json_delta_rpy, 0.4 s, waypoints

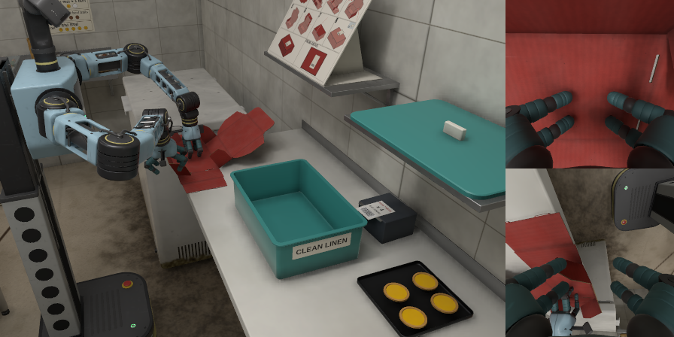R 353 -123 924, 13 34 -93, -98 19 -6, 57, tips 19 -37 119, 19 37 119, -19 37 119, -19 -37 119. L 477 80 848, 0 0 -100, 1 100 0, 40, tips 19 28 112, 19 -28 112, -19 -28 112, -19 28 112. Base. Camera 209 -1389 1602, 29 83 -48, 94 -34 -1

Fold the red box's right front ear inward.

{"right": {"position": {"x": -15.7, "y": 1.3, "z": -4.3}, "rotation": {"roll": 2.5, "pitch": -3.7, "yaw": 7.8}, "thumb": {"thumb_x": 0.0, "thumb_y": 0.0, "thumb_z": 0.1}, "index": {"index_x": 0.0, "index_y": -0.1, "index_z": 0.1}, "middle": {"middle_x": 0.0, "middle_y": -0.1, "middle_z": 0.1}, "ring": {"ring_x": 0.0, "ring_y": 0.4, "ring_z": -0.2}}, "left": {"position": {"x": -0.4, "y": -0.3, "z": -5.2}, "rotation": {"roll": -0.1, "pitch": 0.1, "yaw": 0.0}, "grip": 0.37, "thumb": {"thumb_x": 0.0, "thumb_y": 1.1, "thumb_z": 0.1}, "index": {"index_x": 0.0, "index_y": -1.1, "index_z": 1.0}, "middle": {"middle_x": 0.0, "middle_y": -0.9, "middle_z": 0.9}, "ring": {"ring_x": 0.0, "ring_y": 1.2, "ring_z": 0.5}}, "base": {"forward": 0.1, "left": 0.0, "turn_left": 0.0}}
